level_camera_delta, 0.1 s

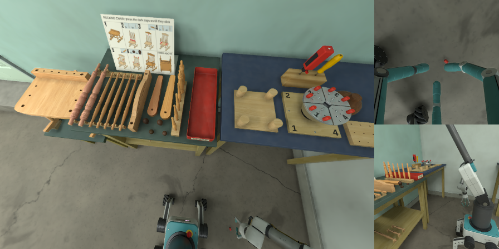R 380 1157 -373, 4 99 -13, 48 -13 -87, 32, tips 0 -22 200, 19 11 200, -19 11 200. Base. Camera 1465, -1 93 36, 100 1 0

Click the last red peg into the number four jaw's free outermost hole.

R506578461498505497501t500500500i500500500m500500500 B500500500
